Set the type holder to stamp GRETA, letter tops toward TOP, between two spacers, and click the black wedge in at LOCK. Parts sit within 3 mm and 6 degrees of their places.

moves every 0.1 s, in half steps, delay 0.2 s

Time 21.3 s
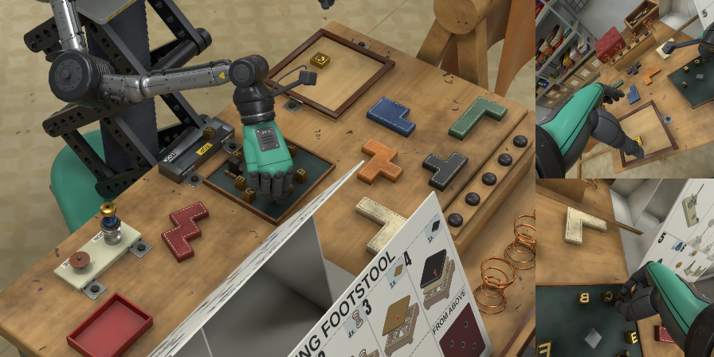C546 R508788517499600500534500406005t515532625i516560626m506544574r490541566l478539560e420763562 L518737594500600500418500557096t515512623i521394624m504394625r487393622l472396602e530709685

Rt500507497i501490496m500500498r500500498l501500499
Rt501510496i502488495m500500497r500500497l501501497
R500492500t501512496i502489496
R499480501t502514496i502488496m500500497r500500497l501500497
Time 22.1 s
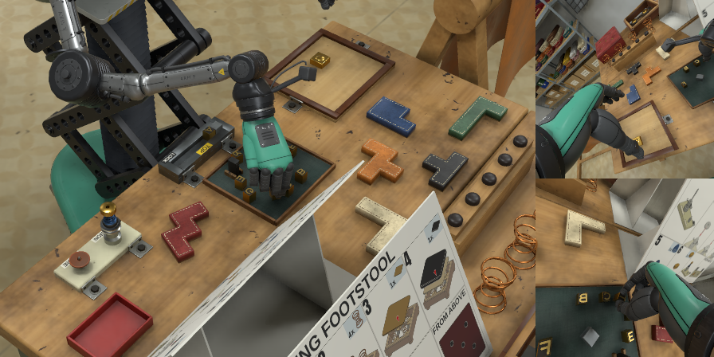C546 R508783518499600500538500408003t515533624i516557626m507544569r490540561l479539555e418762560 L518737594500600500418500557096t515512623i521394624m504394625r487393622l472396602e530709685

R446480537501418499500i502487495m500500497r500501497l500501498
R443490540500412500500
R443494540501410501500m500500497r500501498l500501498
R443498540501410501500
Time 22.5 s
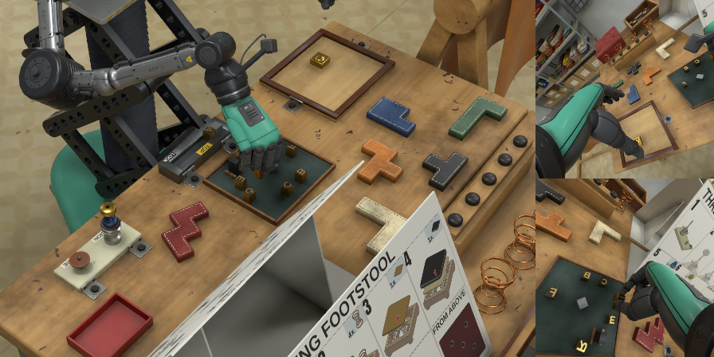C546 R497776524499600498581500441003t515533624i517557626m507544566r490541558l478540553e401760556 L518737594500600500418500557096t515512623i521394624m504394625r487393622l472396602e530710685

R445498539503412500500t502514496m500501498r500501498l500501499
R445498539503412500500
R443500537503412500500
R443500537503412500500
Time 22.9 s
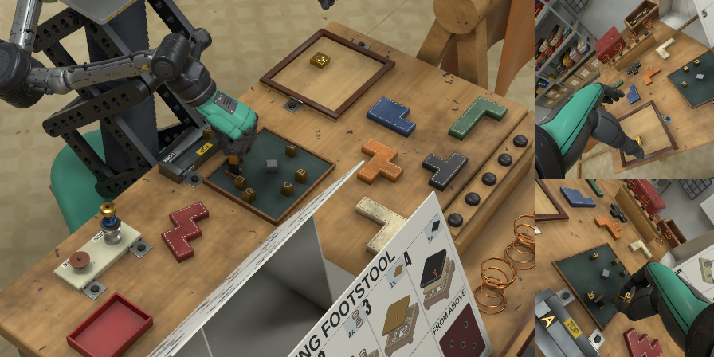C546 R488776531499600498600501491003t515533624i517557626m507545564r490542556l478541552e388756556 L518737594500600500418500557096t515512623i521394624m504394625r487393622l472396602e530710685

R445502539504414501500
R446504537503418503500
R453506533501426501500
R460510525501438501500
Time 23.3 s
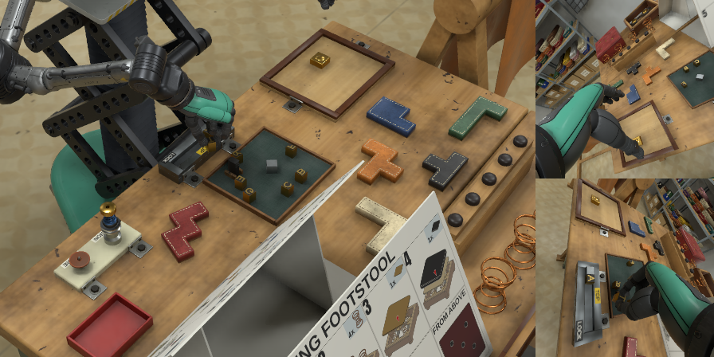C546 R476777539500600499587501549003t515533624i517557626m507545563r490542556l478542551e385754556 L518737594500600500418500557096t515512623i521394624m504394625r487393622l472396602e530710685

R472516518501458501500
R486520509501478501500
R496518504
R499508501501498501500
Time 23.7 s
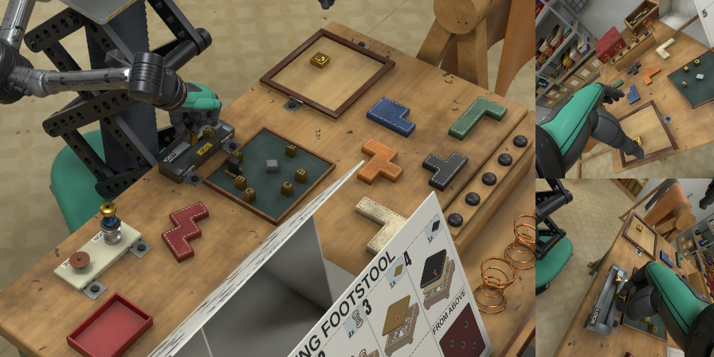C546 R470779544500600499563501578003t515533624i517557626m507545563r490542556l478542551e385755556 L518737594500600500418500557096t515512623i521394624m504394625r487393622l472396602e530710685

hold
hold
hold
R504508507500502497500
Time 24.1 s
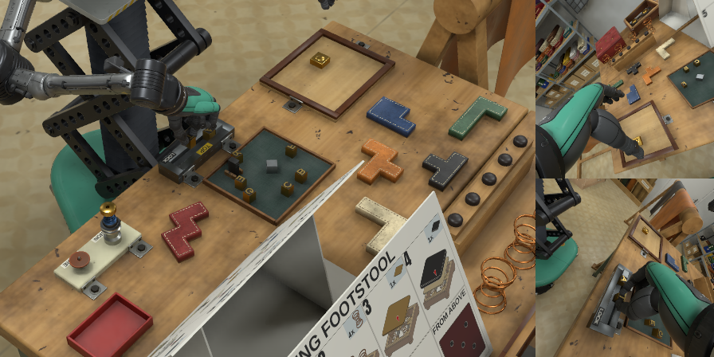C546 R469781544499600500562501579003t515533624i517557626m507545563r490542556l478542551e385755556 L518737594500600500418500557096t515512623i521394624m504394625r487393622l472396602e530709685

R509516511501504496500
R507516510500504497500
R504512507
R502508504
R500506503
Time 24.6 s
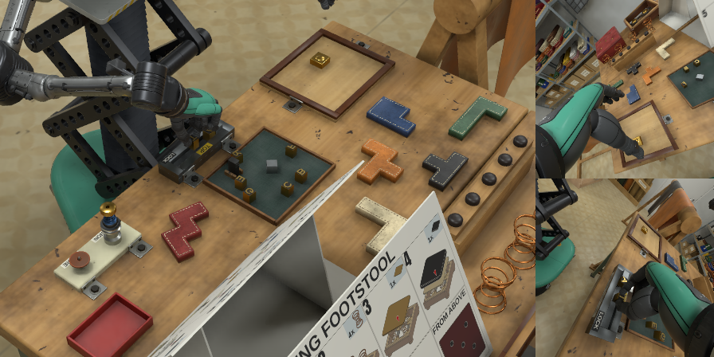C546 R471783546501600500563500577003t515533624i517557626m507545563r490542556l478542551e384757557 L518737594500600500418500557096t515512623i521394624m504394625r487393622l472396602e530710685

R501504501
R503502503
hold
hold
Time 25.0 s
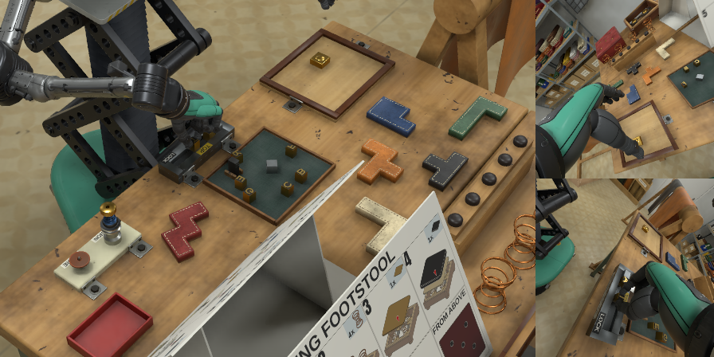C546 R471785546501600500563500577003t515533624i517557626m507545563r490542556l478542551e384757558 L518737594500600500418500557096t515512623i521394624m504394625r487393622l472396602e530710685

hold
R500502500t501507498i500493498
R500506500t501500500i500499500
Rt500499500i500501500
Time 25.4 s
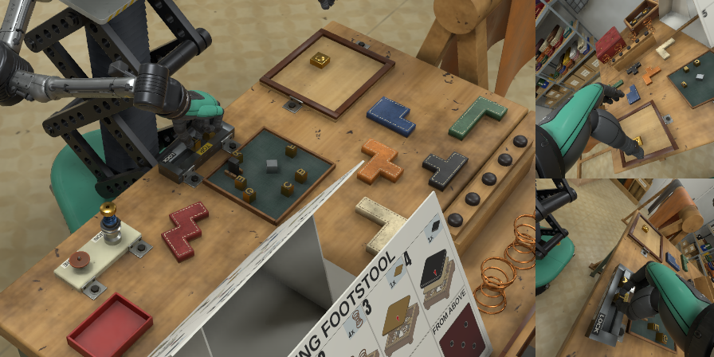C546 R471785546501600499563500577004t515533624i516558626m507545563r490542556l478542551e384757558 L518737594500600500418500557096t515512623i521394624m504394625r487393622l472396602e530709685

R499502501t500498500i501501500
Rt500498500i500502500
R500496500t500498500i500503500
R500486500t500494500i499508500m500498503r500500503l500499501
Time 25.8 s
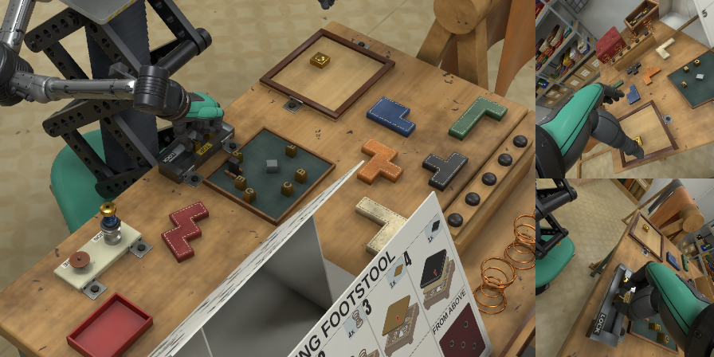C546 R471786546501600500563500577007t516530624i517559626m507545563r490542556l478542551e384757558 L518737594500600500418500557096t515512623i521394624m504394625r487393622l472396602e530710685

R501476499500504500500t500496500m500498504r500499504l501497503
R512464490500522500500t500498500m500499508r500498508l501498505
R525460476501546499500
R537468466501568499500i499500499l500500502
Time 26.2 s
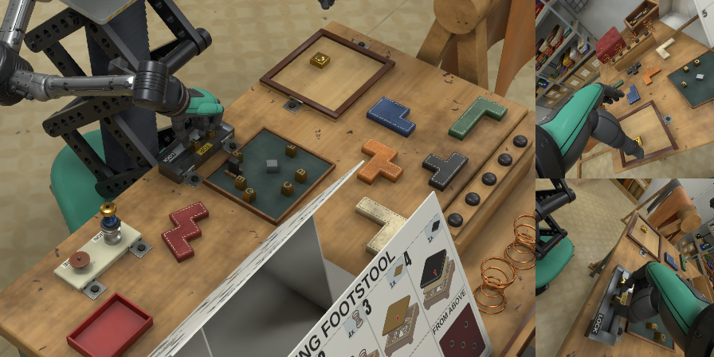C546 R473780545501600499571500571014t515526624i516567626m507543569r490540562l479539555e385756557 L518737594500600500418500557096t515512623i521394624m504394625r487393622l472396602e530710685

R544482459500580500500m500500502r500500502l500500502
R547492456500586500500m500500502r500500502
R548494454500588500500m500500502
R548496454500588500500l500500502
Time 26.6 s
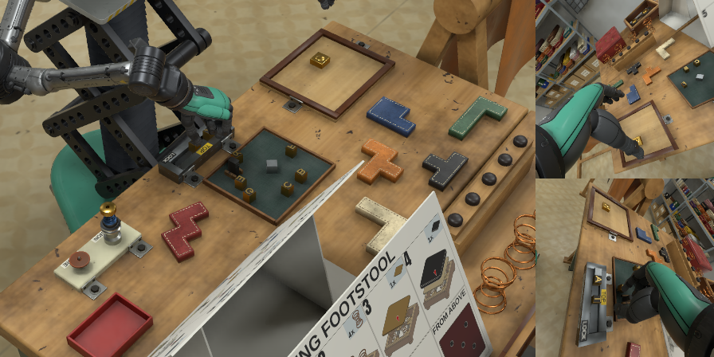C546 R481777537500600500597500522014t515527624i515567625m507543573r490540565l479539558e384755557 L518737594500600500418500557096t515512623i521394624m504394625r487393622l472396602e530709685

R549496456500586500500
R544500459499580499500
R537502466497568500500
R523510478497546500500
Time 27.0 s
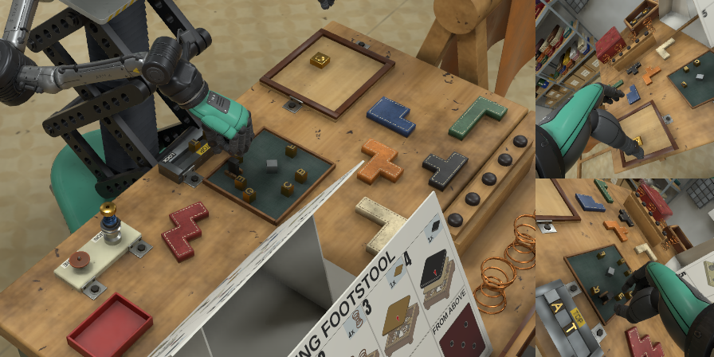C546 R491777528500600500594500466014t515527624i515567625m507543573r490540566l478539559e390756556 L518737594500600500418500557096t515512623i521394624m504394625r487393622l472396602e530709685

R514516488499526501500
R504514496
hold
R500500500499500499500
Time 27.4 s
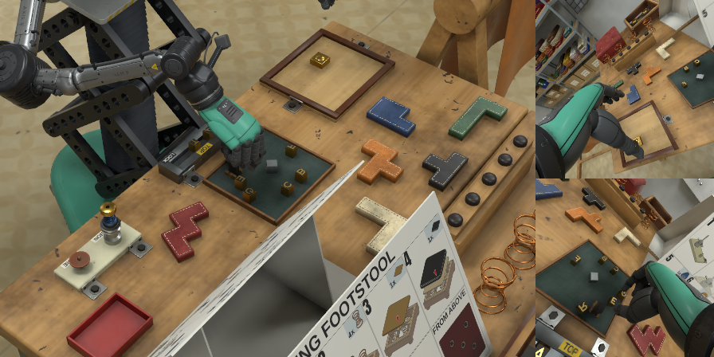C546 R493779526499600500587501451014t515527624i515567625m507543573r490540566l478539559e394758556 L518737594500600500418500557096t515512623i521394624m504394625r487393622l472396602e530709685

hold
hold
R497520500
R494540500
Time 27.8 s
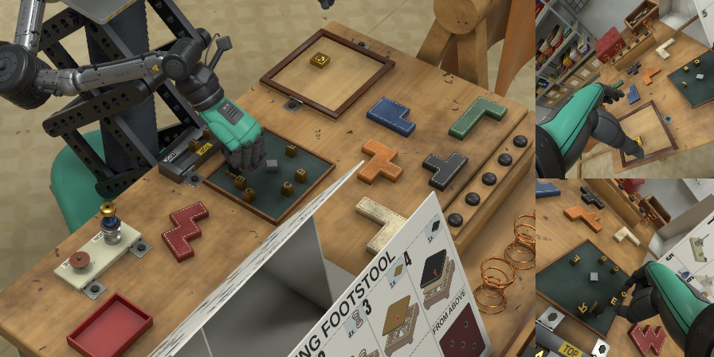C546 R493779526500600500587500451014t515527624i515567625m507543573r490540566l478539559e394758556 L518737594500600500418500557096t515512623i521394624m504394625r487393622l472396602e530709685

R494544500
R497534500
R500522500
R500514500
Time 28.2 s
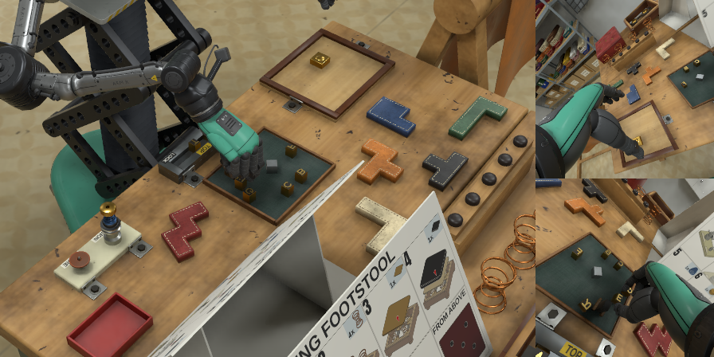C546 R492786525500600500587500451014t515527624i515567625m507543573r490540566l478539559e392760557 L518737594500600500418500557096t515512623i521394624m504394625r487393622l472396602e530710685

R500504500
hold
hold
hold
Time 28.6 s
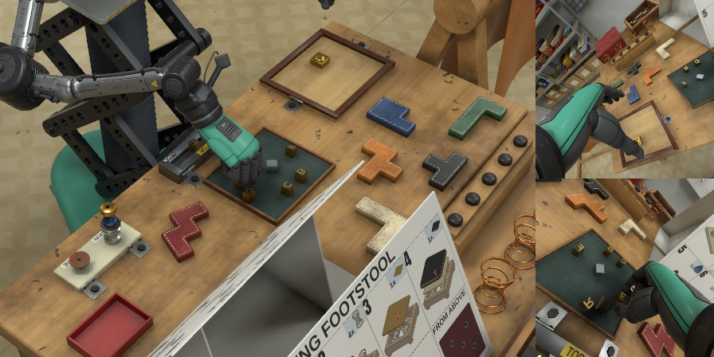C546 R492788525500600500587500451014t515527624i515567625m507543573r490540566l478539559e391760558 L518737594500600500418500557096t515512623i521394624m504394625r487393622l472396602e530710685

Rt499505500i500496500
R501500499
R503500500500502500500t499505500i500496500
Rt500505500i500496500
Ri500496500
R500498500t500501500i500498500
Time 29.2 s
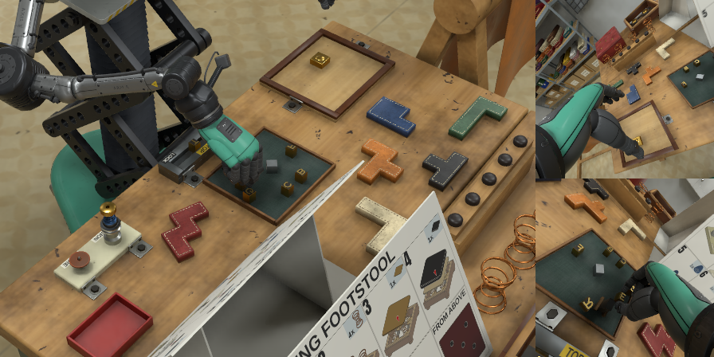C546 R493788525499600500587500450006t515532625i515563625m507543574r490540566l478539559e392761558 L518737594500600500418500557096t515512623i521394624m504394625r487393622l472396602e530710685

Rt501505498i501495498r500500499
R500496500t501511496i501490496m500500497r500500497l501500498
R500486500t502515495i502487496
R499470501500496500500i502488496m500500497r500500497l501501497
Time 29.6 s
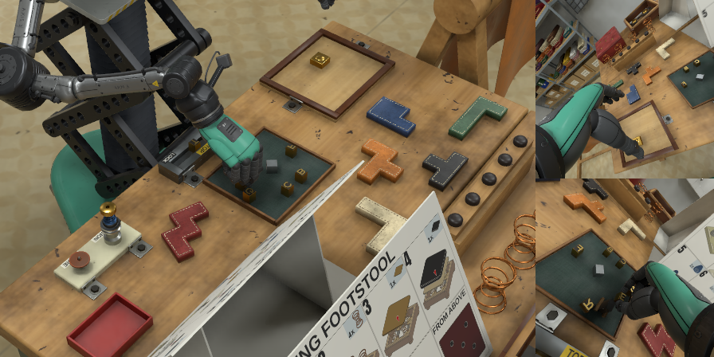C546 R493788525499600500587500450005t515533624i515562625m507543574r490540566l478539559e392761558 L518737594500600500418500557096t515512623i521394624m504394625r487393622l472396602e530710685

R493452504500476500500m500500497r500500497
R486444509500452500500t501513496m500500497r500500497l501500498
R478456512500430500500m500500497r500500497l500500498
R474474514501416501500m500500497r500500497l500500498
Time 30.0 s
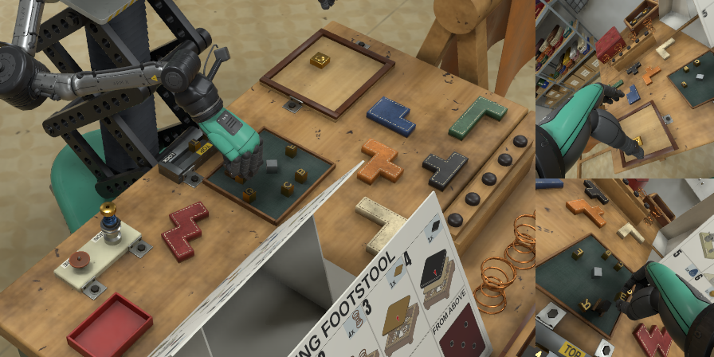C546 R492780526499600499593500464003t515534624i516561625m507544569r490540561l479540556e391757556 L518737594500600500418500557096t515512623i521394624m504394625r487393622l472396602e530709685

R469490515501406501500
R471494517501404501500t502513496m500500497r500501498l500501498
R471498517500404500500
R472498518500404500500
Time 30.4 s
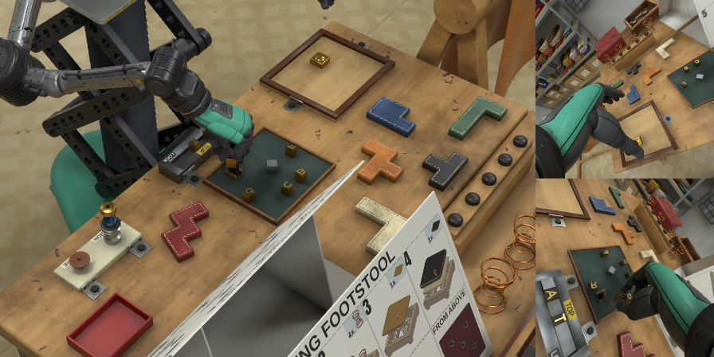C546 R486777529499600499597501525003t515534624i516561625m507544566r491540559l479540554e392754555 L518737594500600500418500557096t515512623i521394624m504394625r487393622l472396602e530710685

R471500517501404501500m500501498r499501498l500501498
R472500518501404501500
R472500518501404501500e549470488
R472500518501406501500r500502499e538454483
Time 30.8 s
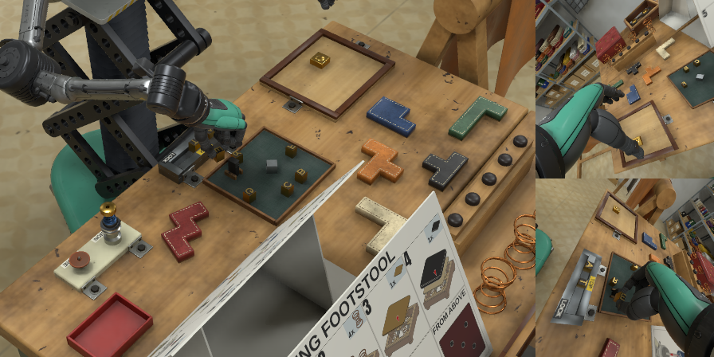C546 R480777532500600499560501580004t515534624i516561625m507544563r490541556l478541551e402753553 L518737594500600500418500557096t515512623i521394624m504394625r487393622l472396602e530709685

R472500515500412503500e528448482
R475500515500418503500e521444484
R478500515501422501500e515430484
R476500514501426501500e508418486
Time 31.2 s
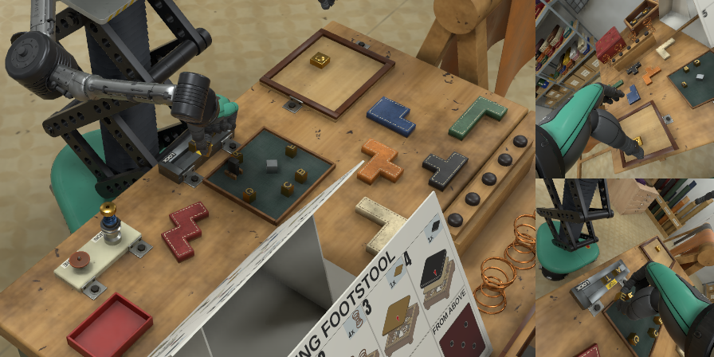C546 R476777536500600499509501600004t515534624i516561625m507545563r490543556l478542551e407743550 L518737594500600500418500557096t515512623i521394624m504394625r487393622l472396602e530710685

R475502515501426501500e510418490
R472502515501420501500e511422494
R474504517501416501500e513430498
R476508514501426501500e507448501
